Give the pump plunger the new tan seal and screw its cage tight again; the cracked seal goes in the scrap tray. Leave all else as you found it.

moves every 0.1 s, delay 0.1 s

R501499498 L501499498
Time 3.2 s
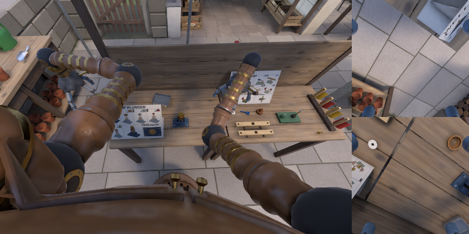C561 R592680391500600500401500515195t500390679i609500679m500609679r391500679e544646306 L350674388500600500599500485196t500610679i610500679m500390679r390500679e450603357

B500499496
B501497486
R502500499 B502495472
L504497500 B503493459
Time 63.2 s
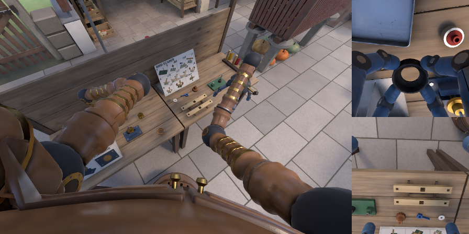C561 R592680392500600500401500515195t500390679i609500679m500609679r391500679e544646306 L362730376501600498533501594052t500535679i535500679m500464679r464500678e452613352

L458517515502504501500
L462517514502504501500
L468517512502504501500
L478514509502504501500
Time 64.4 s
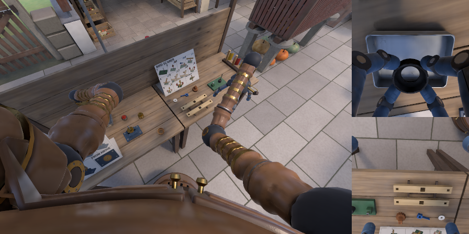C561 R592680392500600500401500515195t500390679i609500679m500609679r391500679e544646306 L342742384500600500542500591052t500535679i535500679m500464679r464500678e425621346

L501519499e486508492
L501525499e481511489
L501524499e482512487
L501519498e484511487
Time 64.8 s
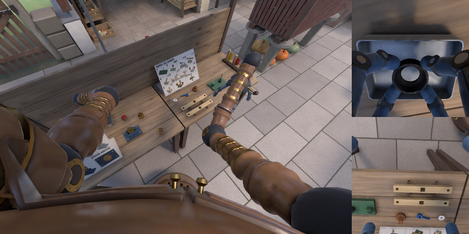C561 R592680392500600500401500515195t500390679i609500679m500609679r391500679e544646306 L342753384500600499542501591052t500535679i535500679m500464679r464500678e419625342

L501513498e487508490
L501508498
L501503499
hold
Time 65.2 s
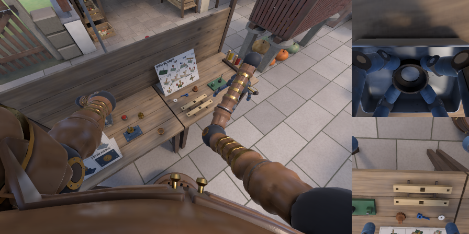C561 R592680392500600500401500515195t500390679i609500679m500609679r391500679e544646306 L342757384500600500542500591052t500535679i535500679m500464679r464500678e416627340

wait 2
Lt500495498i493500498m500507498r506500498
Lt500501500i500500501m500501500r501500500
Li501500500m500499500r499500500
Lt500502500i502500500m500499500r499500500
Lt500502500m500498500r498500500
Lt500503500i503500500m500497500r497500500
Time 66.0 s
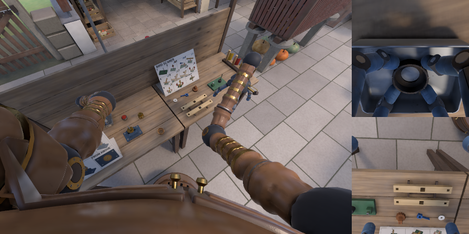C561 R592680392500600500401500515195t500390679i609500679m500609679r391500679e544646306 L342757384500600500542500591055t500537679i537500679m500462679r462500679e415627340

Lt500507500i507500500m500493500r494500500
Lt500508500i509500500m501493500
Lt500507500i508500500m501493500
Lt500504500i506501500
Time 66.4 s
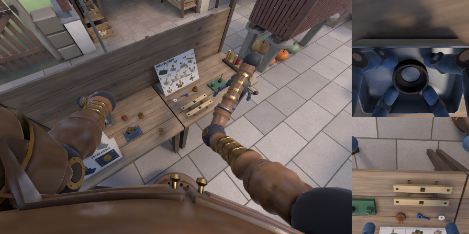C561 R592680392500600500401500515195t500390679i609500679m500609679r391500679e544646306 L342757384500600500542500591068t500544679i543500678m500457679r457500679e416627340

L501495498t500501500i502501500m500499500r500500501
L501489499t500497499i496501499m500505499r505500499
L501479499t500492498i489500497m500511497r510500497
L502467499t500490497i486500496m500514496r513500495
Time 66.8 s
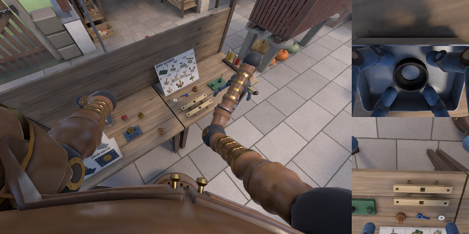C561 R592680392500600500401500515195t500390679i609500679m500609679r391500679e544646306 L342755384500600500542500591068t500544678i543500678m500457678r459500678e419625342

L509461499t500501501i502500501m500498501r496500501e525482518
L520461500i507500503e533481518
L532468500e540485514
L542478501e544490508
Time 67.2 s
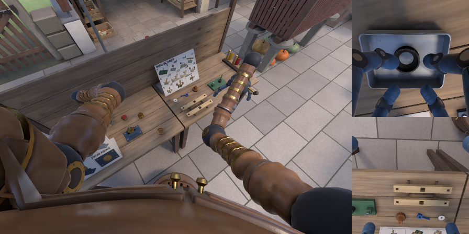C561 R592680392500600500401500515195t500390679i609500679m500609679r391500679e544646306 L347739384500600501542499591064t500542678i541500678m500459678r459500678e436617350

L548488501e545494504
L551495501e544497500
L552499502e543498497
L553502501e542498494
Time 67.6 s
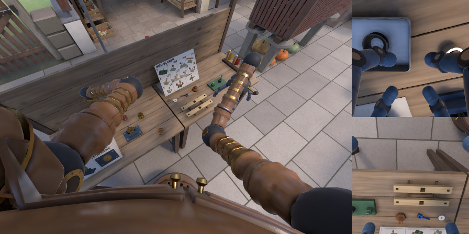C561 R592680392500600500401500515195t500390679i609500679m500609679r391500679e544646306 L368734385500600501542500591066t500543679i543500679m500457678r457500679e457615350

L554503500e540498493
L554502500e540497491
L554502500e539497490
L553503499e538496488
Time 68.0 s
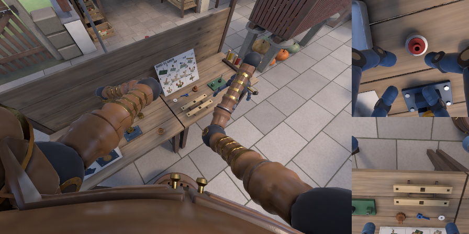C561 R592680392500600500401500515195t500390679i609500679m500609679r391500679e543646306 L391736386500600500542500591066t500543679i543500679m500457678r457500679e476613346

L553503497e536496487
L553503496e535495486
L553503495e534495485
L552503494e533494483
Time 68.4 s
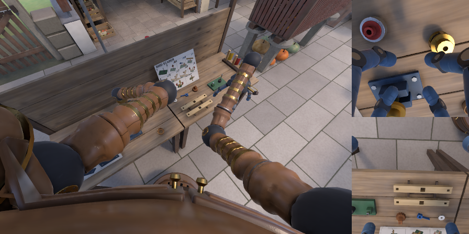C561 R592680392500600500401500515195t500390679i609500679m500609679r391500679e543646306 L415738385500600500542500591066t500543679i543500679m500457678r457500679e493611340

L551503491e532494482
L551503488e532494480
L550503484e532494478
L549503480e531493477
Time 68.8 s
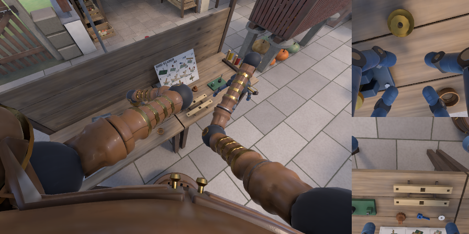C561 R592680392500600500401500515195t500390679i609500679m500609679r391500679e543646306 L438739381500600500542500591066t500543679i543500679m500457678r457500679e509608330

L546503475e529494476
L542504472e527495475
L538505471e525501470
L533507473e522511464
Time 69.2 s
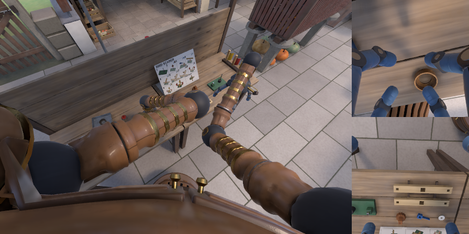C561 R592680392500600500401500515195t500390679i609500679m500609679r391500679e543646306 L457741371500600500542500591066t500543679i543500679m500457678r457500679e522606317

L525509479e514511472
L515510487
L506508494
L501504498
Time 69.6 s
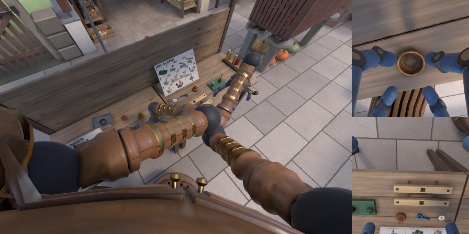C561 R592681392500600500401500515195t500390679i609500679m500609679r391500679e543646307 L467745363500600500542500591066t500543679i543500679m500457678r457500679e527609309

hold
hold
hold
hold
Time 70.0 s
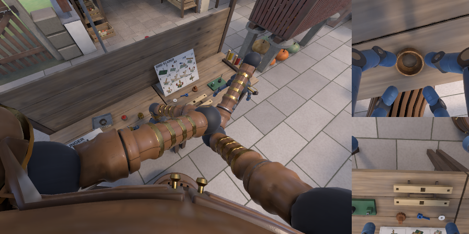C561 R592681392500600500401500515195t500390679i609500679m500609679r391500679e543646306 L468746363500600500542500591066t500543679i543500679m500457678r457500679e527609308

hold
L498499500
hold
hold
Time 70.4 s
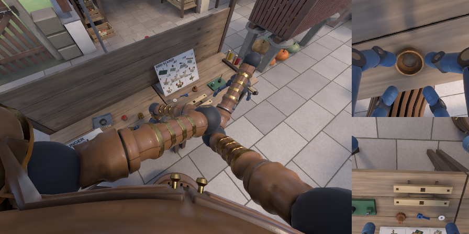C561 R592681392500600500401500515195t500390679i609500679m500609679r391500679e543646306 L467746363500600500542500591066t500543679i543500679m500457678r457500679e527609309

hold
L499506498
L499514498
L498522498e489509509
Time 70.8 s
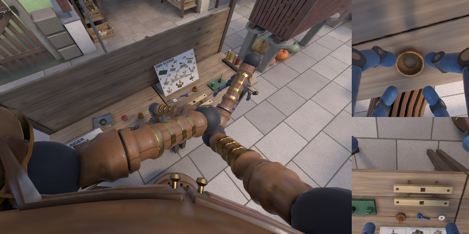C561 R592681392500600500401500515195t500390679i609500679m500609679r391500679e543646306 L467748363500600500542500591066t500543679i543500679m500457678r457500679e525611309

L499525499e487510511
L499521499
L499513499
L500505499
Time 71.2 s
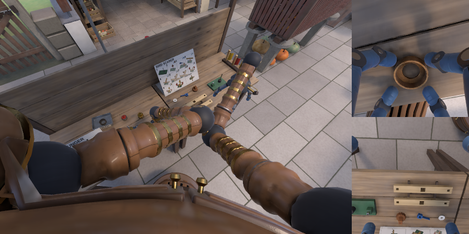C561 R592680392500600500401500515195t500390679i609500679m500609679r391500679e543646306 L467757363500600499542501591066t500543679i543500679m500457678r457500679e522615311

hold
hold
hold
Lt500498500i498500500m500502500r502500500
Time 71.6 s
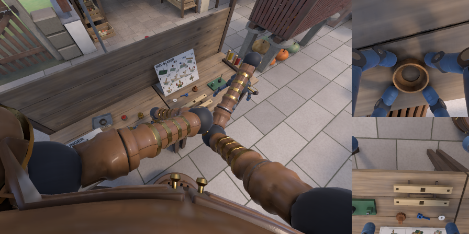C561 R592680392500600500401500515195t500390679i609500679m500609679r391500679e543646306 L467758363500600500542500591066t500543679i543500679m500457678r457500679e521615311

L500500499t500496500i495500500m500504500r505500500
Lt500496500
Lt500496500i495500500m500504500r505500500
Lt500496500i495500500m500504500r505500500
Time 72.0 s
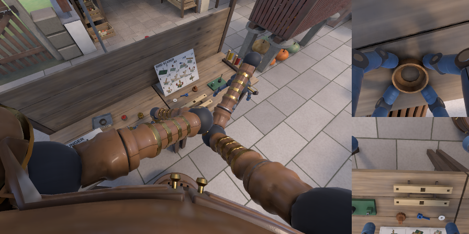C561 R592680392500600500401500515195t500390679i609500679m500609679r391500679e543646306 L467758363500600500542500591058t500539679i538500679m500461678r462500679e521615311

Lt500496500i495500500m500504500r505500500
Lt500496500i500499500m500504500r500499500
Lt500498499i496500498m500502499r504500498
Lt500495498i491500496m500507497r509500496
Lt500492496i486500494m500513494r514500494
L499499499i486500495
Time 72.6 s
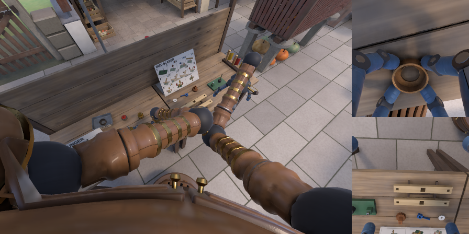C561 R592680392500600500401500515195t500390679i609500679m500609679r391500679e543646306 L467758363500600500542500591053t500536679i536500679m501464678r464500678e521615311

L499493499
L498486499
L493476500e505491500
L486468502r513501495e505491500
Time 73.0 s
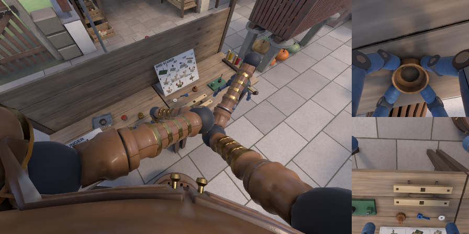C561 R592680392500600500401500515195t500390679i609500679m500609679r391500679e543646306 L466754363500600500542500591052t500535678i535500679m501464678r464500678e524612310

L475467504e501498501
L465470504e494502508
L459473506
L455475507
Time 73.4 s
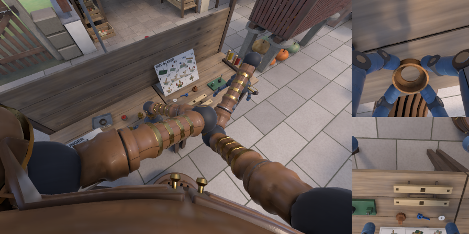C561 R592680392500600500401500515195t500390679i609500679m500609679r391500679e543646307 L455740365500600500542500591052t500536678i535500679m501464678r464500678e522611313

L453476506
L452476504
L453477500
L453477495
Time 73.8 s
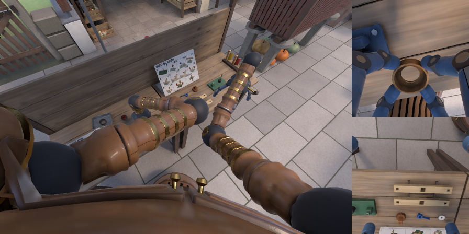C561 R592680392500600500401500515195t500390679i609500679m500609679r391500679e543646306 L434729367500600500542500591052t500536678i535500679m501464678r464500678e514611323

L455477489
L458479483
L466486481
L473495482
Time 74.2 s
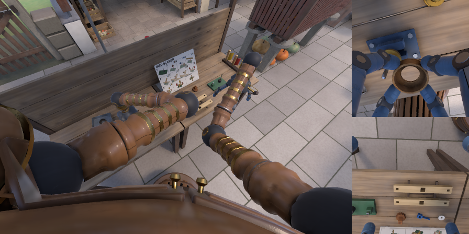C561 R592680392500600500401500515195t500390679i609500679m500609679r391500679e543646306 L416720362500600500542500591052t500536678i535500679m501464678r464500678e506613329

L484507489
L494515495
L499517498
L500514498
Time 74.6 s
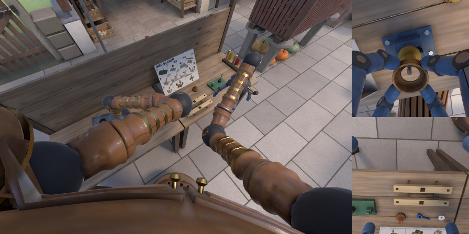C561 R592680392500600500401500515195t500390679i609500679m500609679r391500679e543646306 L410724358500600500542500591052t500536678i535500679m501464678r464500678e502618329

L501507498
hold
L500499499
hold
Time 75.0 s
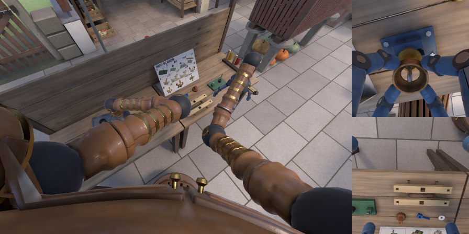C561 R592680392500600500401500515195t500390679i609500679m500609679r391500679e543646306 L410727358500600500542500591052t500536678i535500679m501464678r464500678e502618329

L500500500t500492497m499511496
L500505500
L499510499
L499514499
L499516499
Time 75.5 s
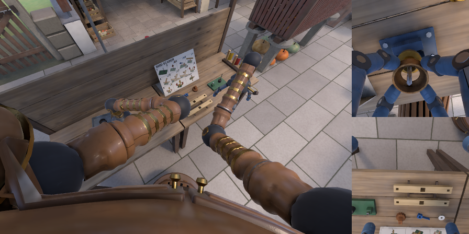C561 R592680392500600500401500515195t500390679i609500679m500609679r391500679e543646306 L410730358500600500542500591052t500535678i535500679m500464678r464500678e501620328

L500515499
L500513499
L500510498
L500508498
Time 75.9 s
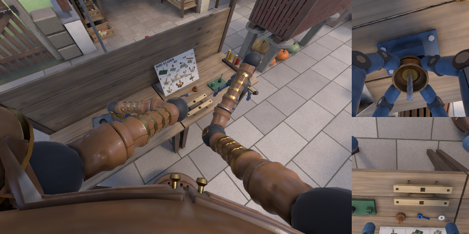C561 R592680392500600500401500515195t500390679i609500679m500609679r391500679e543646306 L410737358500600499542500591052t500535678i535500679m500464678r464500678e499623327

hold
hold
L500501499
hold
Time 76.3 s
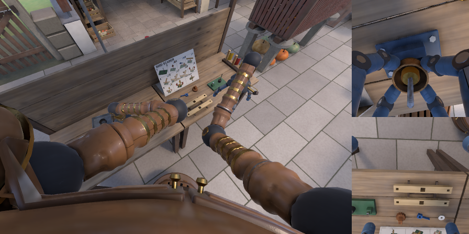C561 R592680392500600500401500515195t500390679i609500679m500609679r391500679e543646306 L409738358500600500542500591052t500535678i535500679m500464678r464500678e498624327

L500499499
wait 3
Lt500493497i488500495m500510496r511500496
Lt500497499i495500498m500504499r504500499
Lt500501500i501500500m500499500r499500500
Lt500501500i501500500m500499500
Lt500502500i502500500m500498500r499500500
Lt500502500i502500500m500498500r498500500
Lt500504500i505500500m500496500r496500500
Lt500504500i505500500m500496500r495500500
